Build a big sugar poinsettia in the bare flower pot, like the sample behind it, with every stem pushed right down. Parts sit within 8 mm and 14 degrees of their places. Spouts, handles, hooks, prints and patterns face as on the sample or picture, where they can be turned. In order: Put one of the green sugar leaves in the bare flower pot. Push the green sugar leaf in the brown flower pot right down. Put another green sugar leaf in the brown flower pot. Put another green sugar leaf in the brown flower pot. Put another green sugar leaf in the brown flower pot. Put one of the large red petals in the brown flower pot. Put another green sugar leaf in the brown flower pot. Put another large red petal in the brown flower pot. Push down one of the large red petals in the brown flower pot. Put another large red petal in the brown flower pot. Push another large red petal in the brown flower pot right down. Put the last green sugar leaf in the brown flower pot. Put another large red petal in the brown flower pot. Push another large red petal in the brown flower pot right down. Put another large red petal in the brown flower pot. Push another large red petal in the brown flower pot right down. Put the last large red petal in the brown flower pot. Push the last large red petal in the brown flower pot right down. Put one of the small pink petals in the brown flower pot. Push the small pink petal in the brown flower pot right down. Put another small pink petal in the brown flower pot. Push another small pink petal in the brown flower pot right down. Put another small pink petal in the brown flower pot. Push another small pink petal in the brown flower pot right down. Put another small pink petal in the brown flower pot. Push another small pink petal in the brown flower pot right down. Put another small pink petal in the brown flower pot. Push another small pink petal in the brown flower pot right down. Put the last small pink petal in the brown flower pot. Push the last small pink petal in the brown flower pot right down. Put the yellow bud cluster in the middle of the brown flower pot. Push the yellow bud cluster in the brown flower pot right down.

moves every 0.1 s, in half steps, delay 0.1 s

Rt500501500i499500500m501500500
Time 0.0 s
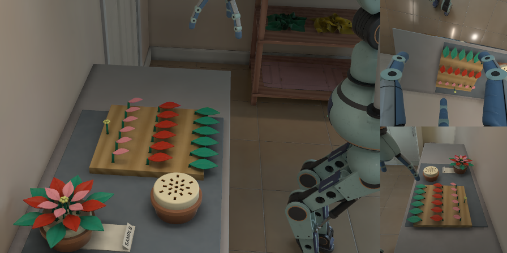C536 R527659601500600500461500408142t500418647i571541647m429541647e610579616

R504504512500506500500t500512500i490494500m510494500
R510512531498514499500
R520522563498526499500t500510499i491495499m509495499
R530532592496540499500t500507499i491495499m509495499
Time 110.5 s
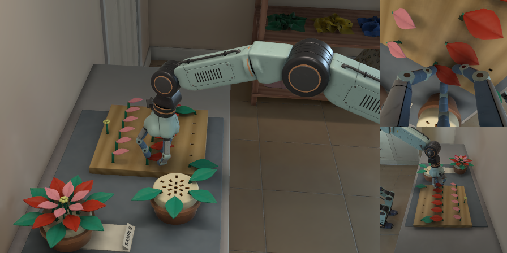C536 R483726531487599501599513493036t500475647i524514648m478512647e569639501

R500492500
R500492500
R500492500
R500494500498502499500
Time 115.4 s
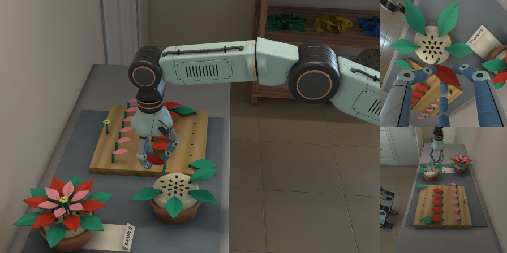C536 R484700496505600504401505488036t500475647i524514648m479512647e567632482

R510504455504422484500
R511508459504426484500
R511514464502434490500
R513516471500446494500
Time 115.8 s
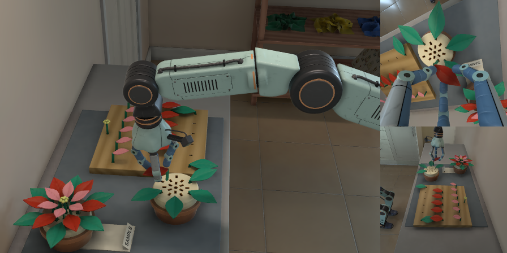C536 R487701487511599512425516436036t500475647i524514648m479512647e566633475

R512518479501462498500
R509520486500476500500
hold
R500504500
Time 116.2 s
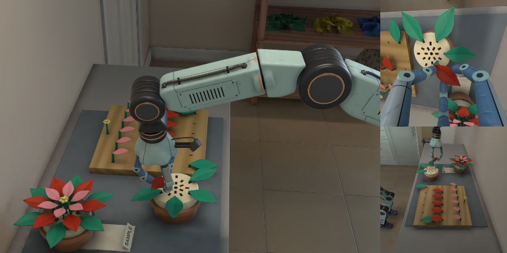C536 R489705482509598515448518416036t500475647i524514648m479512647e568627472

R499500502500500500500
R500500500
R500502500
R501512498
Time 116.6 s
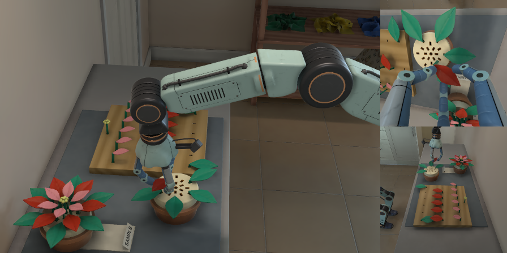C536 R489705482509598515449518416036t500475647i524514648m479512647e568627472

R501518496498498499500
R501516498499498497500
R499510502499498497500
R497508501499496497500
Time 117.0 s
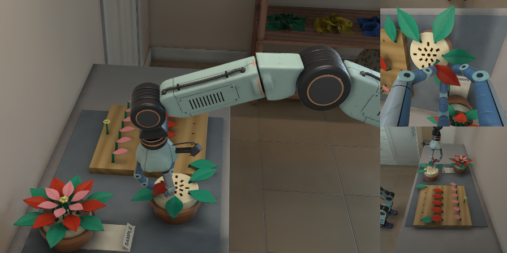C536 R489708481510598515450518415036t500475647i524514648m479512647e568628471

R497506501496496499500
R499506502491496501500
R501502503490498503500
hold
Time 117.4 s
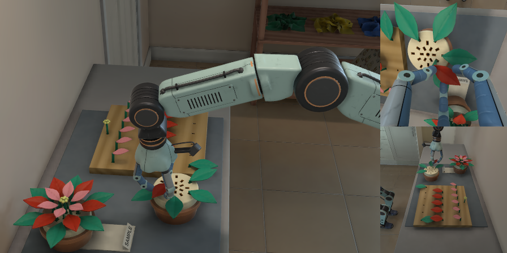C536 R489709482510599511453514413036t500475647i524514648m479512647e567630473

R500500500497500501500
Ri497497499m498500500
Ri499497499
R500502500501496498500t500500499i499496499m497500500
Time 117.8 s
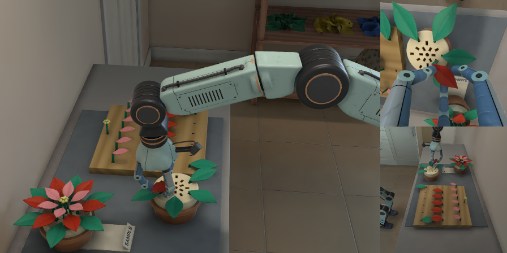C536 R489709482509599509453512413033t500475647i521513647m480512647e568628473

R499506496505488493500t500501499i500497499
R498510493505486491500t500501499i501500500
R500512494499496496500i500502500m501500500
R503510499495504502500
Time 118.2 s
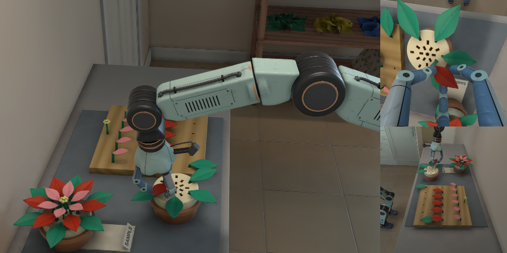C536 R489711481513598512460516410034t500475646i521511646m478512647e566632472

R502508501t500500501i500502500m502500500
R500508500497502501500t500501501m503499499
Rt500502501m503499499
R500504500t500502501i499501501m503498499
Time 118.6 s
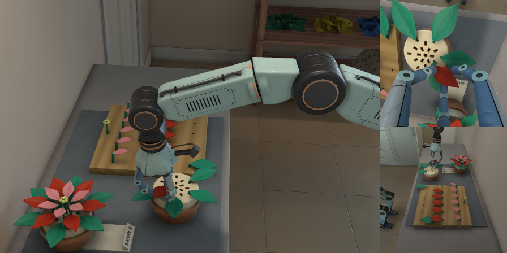C536 R489712481512599510457514411034t500475647i522513647m478513647e566632473

Rt500501501i498500501
Rt500501500i498499500
hold
R500508500501500504500
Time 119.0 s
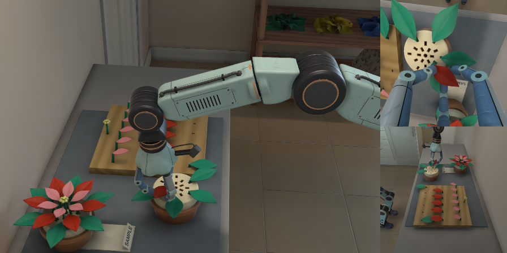C536 R489712481512599510457514411033t500475648i521513647m479512647e566631473

R503512499500500506500
R503516499
R500516500499500502500
R498514499
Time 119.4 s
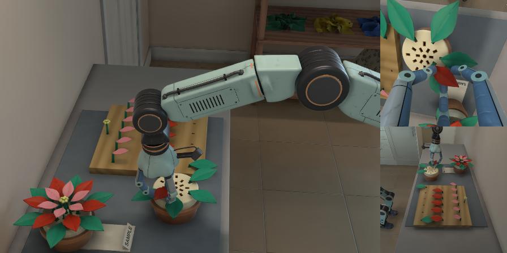C536 R490714481509599510457513411033t500476647i521513647m479512647e567629473

hold
Ri501499499m499500500
R500508500
Ri502499499m498501500
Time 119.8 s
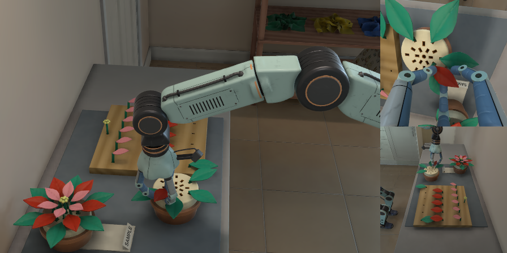C536 R490714481509599511456514411033t500476647i521513647m479512647e567629472

hold
R498504499
R498500499i499500500m501500500
R498496499t500498500i500501500m499500500
R500496500t500496500i503502500m498501500
